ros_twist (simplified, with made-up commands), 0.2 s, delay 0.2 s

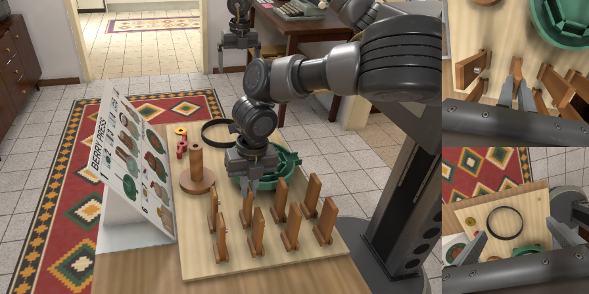R 486 -333 233, 0 0 -100, -100 0 0, 110. L 567 142 121, 0 0 -100, -100 -1 0, 11. Base. Camera 741 681 672, -15 -79 -60, -98 19 1

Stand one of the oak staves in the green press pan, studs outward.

right_twist: {linear: {x: 0.000, y: 0.000, z: 0.000}, angular: {x: 0.00, y: 0.00, z: 0.00}}
right_gripper: {position: 0.110}
left_twist: {linear: {x: 0.000, y: -0.006, z: 0.132}, angular: {x: 0.00, y: -0.03, z: 0.09}}
left_gripper: {position: 0.000}
cmd_vel: {linear: {x: 0.000, y: 0.000}, angular: {z: 0.00}}
